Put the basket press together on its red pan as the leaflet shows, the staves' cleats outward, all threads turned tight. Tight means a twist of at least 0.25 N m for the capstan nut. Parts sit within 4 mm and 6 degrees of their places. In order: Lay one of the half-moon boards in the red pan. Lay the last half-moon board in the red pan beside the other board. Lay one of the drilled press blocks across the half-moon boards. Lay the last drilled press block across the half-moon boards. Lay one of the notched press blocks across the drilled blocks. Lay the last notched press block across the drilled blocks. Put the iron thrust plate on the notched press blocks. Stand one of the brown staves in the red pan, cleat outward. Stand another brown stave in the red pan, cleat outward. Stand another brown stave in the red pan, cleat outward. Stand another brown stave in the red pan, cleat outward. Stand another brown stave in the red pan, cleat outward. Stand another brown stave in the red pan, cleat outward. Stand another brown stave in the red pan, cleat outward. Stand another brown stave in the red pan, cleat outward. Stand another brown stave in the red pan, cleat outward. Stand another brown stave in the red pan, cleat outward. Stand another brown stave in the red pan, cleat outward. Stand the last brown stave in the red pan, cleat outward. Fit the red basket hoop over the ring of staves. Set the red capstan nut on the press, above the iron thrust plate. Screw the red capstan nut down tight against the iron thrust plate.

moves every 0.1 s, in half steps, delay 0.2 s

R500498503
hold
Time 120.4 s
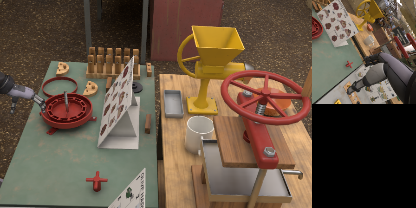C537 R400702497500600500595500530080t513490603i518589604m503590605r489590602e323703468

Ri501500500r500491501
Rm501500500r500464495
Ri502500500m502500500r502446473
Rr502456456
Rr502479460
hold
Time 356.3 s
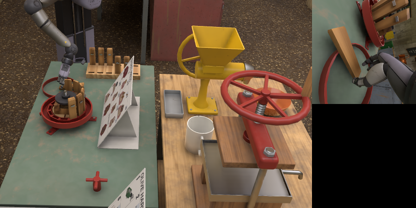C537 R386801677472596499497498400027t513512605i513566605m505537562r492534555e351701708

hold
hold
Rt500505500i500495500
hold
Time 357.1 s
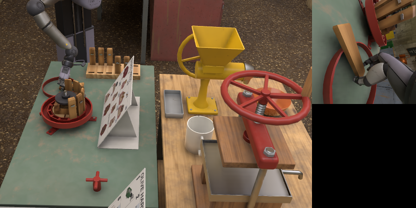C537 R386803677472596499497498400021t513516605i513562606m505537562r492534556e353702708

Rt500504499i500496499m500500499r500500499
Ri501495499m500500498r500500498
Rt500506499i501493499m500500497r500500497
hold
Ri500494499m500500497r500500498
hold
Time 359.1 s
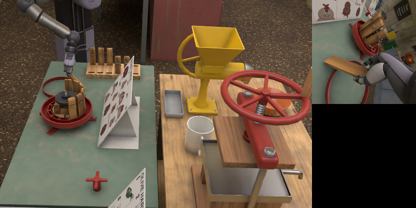C537 R400780676490599500496499400018t513517605i512560606m505537558r492535551e340700715

R565472500501500486500
R552464501
R535452500499500493500
R518444502
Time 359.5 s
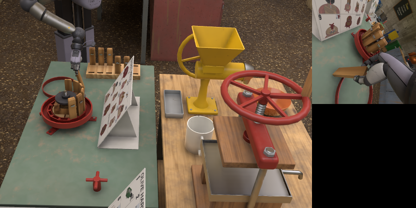C537 R411775676498600500496500400018t513517605i512560606m505537558r492535551e346697711

R507444502
R503458503
R501476501
hold
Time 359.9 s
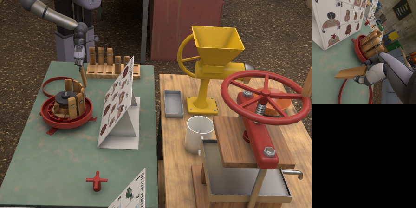C537 R414766676500600500496500400018t512518605i512560606m505537558r492535551e344697712

hold
hold
R501498501
hold
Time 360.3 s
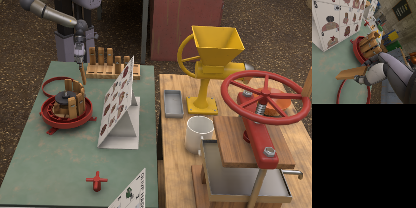C537 R414765676500600500496500400017t512518605i512560605m505537558r492535551e344697712

hold
hold
hold
hold
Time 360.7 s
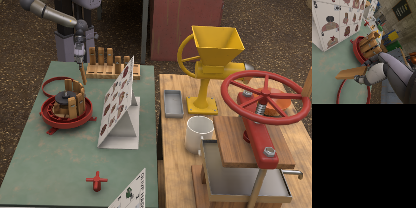C537 R414765676500600500496500400017t513518605i512559605m505537558r492535551e344697712

hold
hold
hold
hold
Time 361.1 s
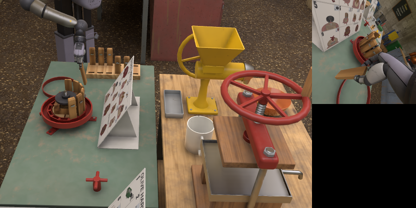C537 R414765676500600500496500400016t513519605i512559605m505537558r492535551e344697712

hold
hold
hold
hold
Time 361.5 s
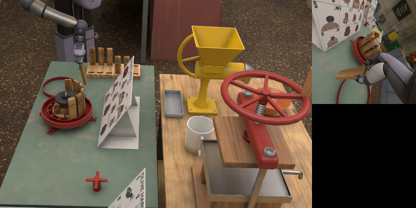C537 R414765676500600500496500400016t513519605i512559605m505537558r492535551e344697712

hold
hold
hold
hold
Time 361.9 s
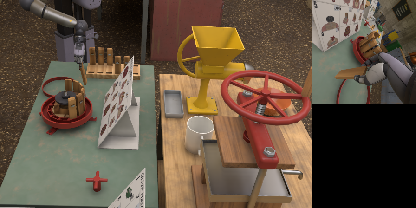C537 R414765676500600500496500400016t513519605i512559605m505537558r492535551e344697712

hold
hold
hold
hold
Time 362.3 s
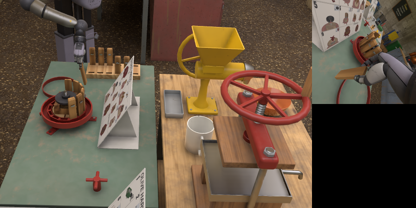C537 R414765676500600500496500400016t513519605i512559605m505537558r492535551e344697712

hold
hold
hold
hold
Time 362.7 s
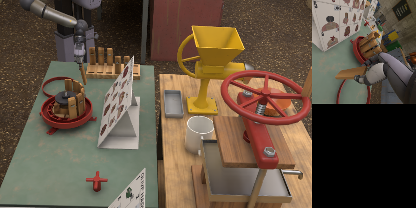C537 R414765676500600500496500400016t513519605i512559605m505537558r492535551e344697712

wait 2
R496486493
R490472480
R479460459500504500500
R467456440500510503500
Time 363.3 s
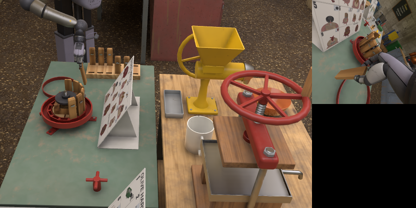C537 R413763675500600500496500400016t513519605i512559605m505537558r492535551e343697713

R456454419500522506500
R448454401500530506500
R445452393500538506500
R443452390500542508500
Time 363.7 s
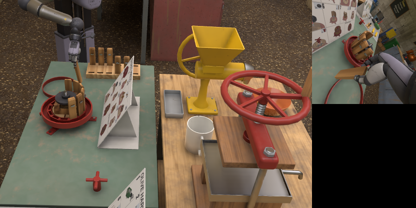C537 R407756663498600500487500401016t513519605i512559605m505537558r492535551e341697714

R443452393500540508500
R443452393500538508500
R441452391500532506500
R443452393498526504500
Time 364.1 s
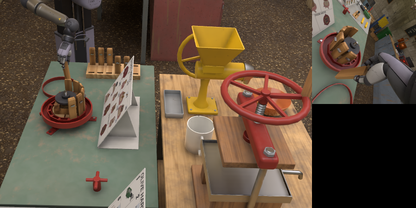C537 R397749645494600502465499406017t512518605i512560605m505537558r492535551e347692711

R448458401498520504500e550480481
R456468419498514504500e548490481
R467486440500510503500
R479500462499506501500
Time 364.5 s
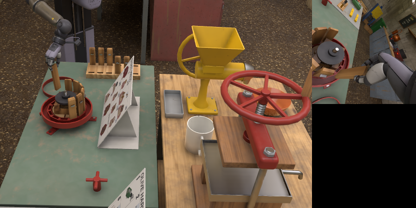C537 R387742628492600503453499412018t512517605i512560606m505537558r492535551e355688707

R490506480
hold
hold
hold
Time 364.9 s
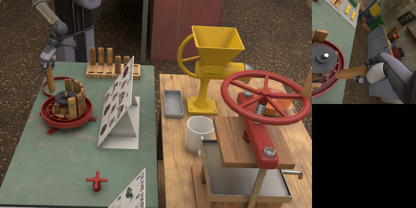C537 R385743623492600503450498413018t512517605i512560606m505537558r492535551e359688706

hold
hold
hold
hold
hold
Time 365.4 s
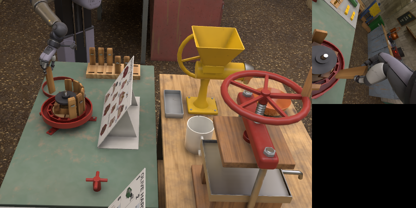C537 R385743623492600503450498413018t512517605i512560606m505537558r492535551e359688706

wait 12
R500524503
R501550501501498499500
R501578501
R501586501
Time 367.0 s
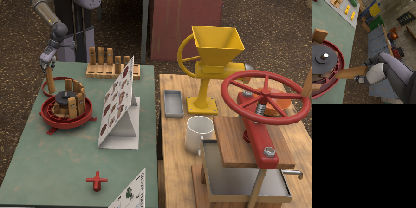C537 R385746623492600503451498413018t512517605i512560606m505537558r492535551e359689706

R500568503
R500540503
R500516503
hold
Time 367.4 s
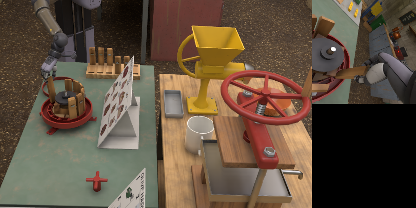C537 R385758622492600504451499413018t512517605i512560606m505537558r492535551e362692704

R501504501
R503504500500500503500
R507508499503500506500
R511508498504500507500
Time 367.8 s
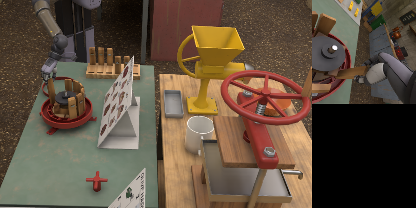C537 R385759622492600504451499413018t512517605i512560606m505537558r492535551e362692704

R513510496505500509500
R513512496504500510500
R509508498504500510500
R507504499
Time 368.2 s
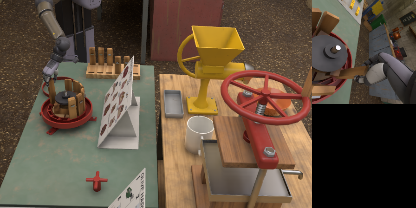C537 R386761622487599506451499413018t512517605i512560606m505537558r492535551e368693703

hold
hold
R500496503
hold
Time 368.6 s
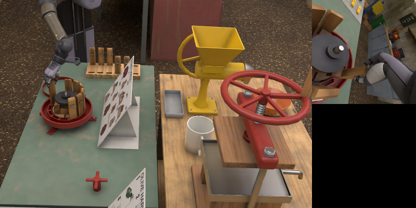C537 R387762621484599507451499413018t512517605i512560606m505537558r492535551e371694702

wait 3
R500508503
R500516503
R500516503
R501510501t501504499i500496499
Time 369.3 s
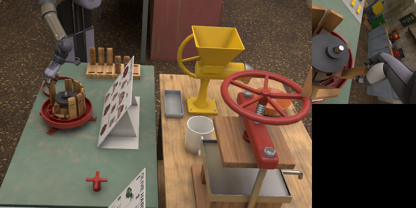C537 R387763621484599507451499413018t512517605i512560606m505537558r492535551e371694702

Rt500501500i500499500
Rt500499500i500501500
Rt500498500i500502500
R500498503t500497500i500503500
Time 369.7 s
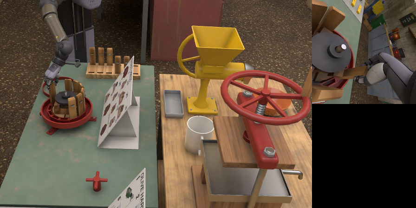C537 R387765621485599507451499413020t512516605i512561606m505537558r492535551e372695702

Rt500496500i500504500
Rt500495500i500506500m500500502r500499502
Rm500500503r500499503
Rt500498500m500500504r500499503
Rr500500502
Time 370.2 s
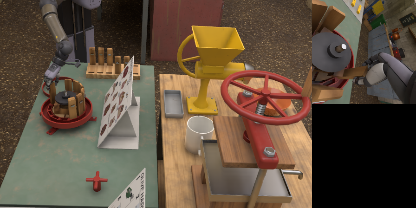C537 R387765621484599507451499413028t512511605i512567606m505536559r492534553e372695702

hold
Rm500500501r500500501
hold
hold
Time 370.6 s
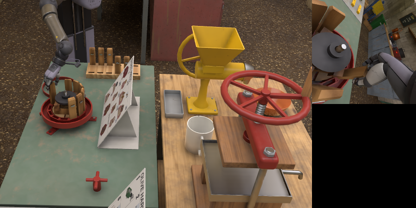C537 R387765621484599507451499413029t512510605i512568605m505537562r492534555e372695702

hold
R500478503
R500456503
R500440503
R500438503
R500456503
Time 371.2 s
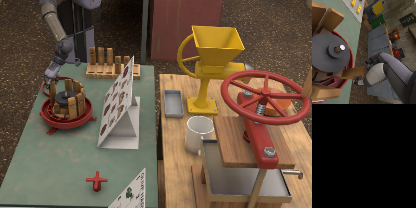C537 R387761621484599507451499413029t512510605i512568605m505536562r492534555e370693703

hold
hold
R501496501
hold
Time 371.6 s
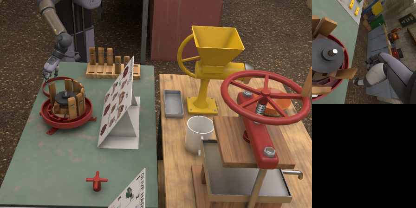C537 R387755621485599507451499413029t512510605i512568605m505536562r492534555e369691703

hold
Ri501501500m500500501
Rt500496501i502506501m499501510
Rt500488500i504513500m499511528
Rt501482499i505516500m499537540
Rt501483498i505515498m501549532
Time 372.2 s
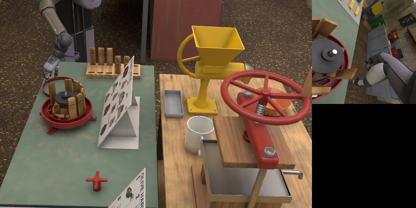C537 R387754621484599507451499413033t512508605i513572606m505536568r492534555e369690703

Ri504509498m501541515
Rm501524502
hold
hold
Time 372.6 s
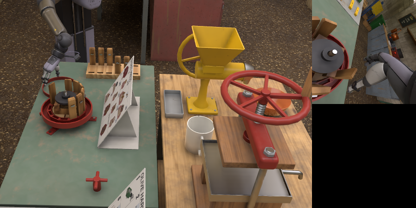C537 R387754621484599507451499413080t513490604i519588604m505584606r492534555e369690703

hold
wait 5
R504478507500490500500t500505501i500495501m500496499
R509462516500478500500t500509501i500491501m500491499e457488512
R524462541500444497500m500489500e411492524
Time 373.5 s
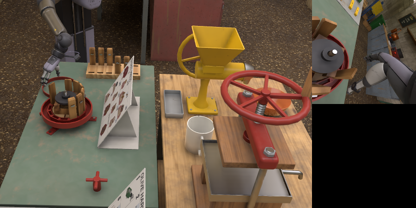C537 R387754621484599507451499413080t513490603i520589604m505590606r492534555e368690703

R541478566500410494500t499510500i500490500e378512538
R562494595502382493500t499506500i500494500m500495500e363536552
R578506615500368492500t500509500i500491500m500492500
R590510629500362492500t500507500m500488500
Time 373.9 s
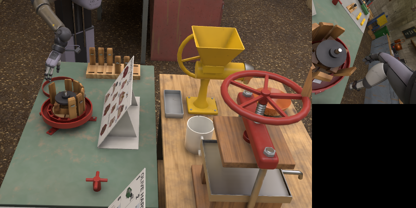C537 R391750627484599502483500401064t513501604i520577605m505579605r492534555e352691708

R599514635502358493500t500510500i500491500m500488500
R601516638505358493500t500512500i500489500m500488500
R601518638506358495500t500505500i500497500m500500499r500500499
R601518638506358495500t500501500i500498500m500497500r500500501
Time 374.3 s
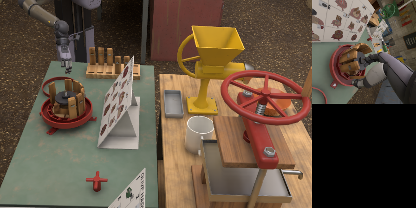C537 R404751644489599494548500412047t513509604i520570605m505568605r492534555e340698715

R603518639507358496500t500503500i500495500m500495500r500500501
R603518639507358496500i500495500m500496500
R604520638509358498500t500504500i500495500m500495500
R603520636510358499500t500504500i500497500r500500499
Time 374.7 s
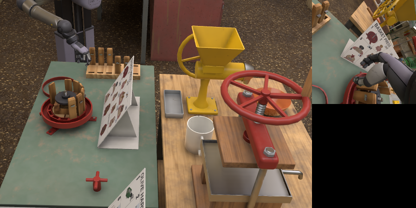C537 R423755669498600491599501483033t513515604i520562605m505561605r492534556e341697714

R604520635510358502500t500502500i500499500m500499500e640464443
R606518634508358503500t500504499i500498499m500498499r500500498
R605520629507358505500t500501500i500499500m500499500r500501500
R601520619507362505500t500503500i500498500m500498500r500500499
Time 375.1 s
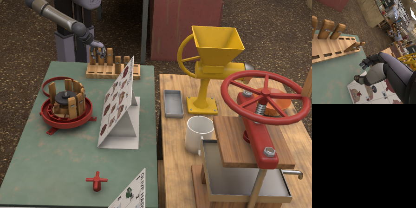C537 R439758691502600495581501559026t513519604i520558605m505558605r492534555e361690705

R590522605504372504500t500500501i500500501m500500501r500500501
R569530578503402503500t500504500i500499500m500498500r500499500
R544534552501434501500t500499500i500501500m500501500r500500501
R521528526501466501500t500499500
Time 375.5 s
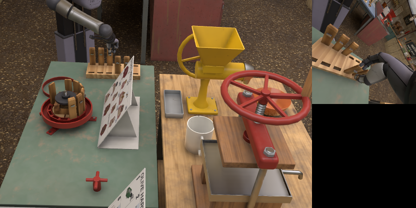C537 R455762709501600499517501599023t513521605i520557605m505557605r492534555e391690703

R508516512500484500500
R501504504
hold
R500498503
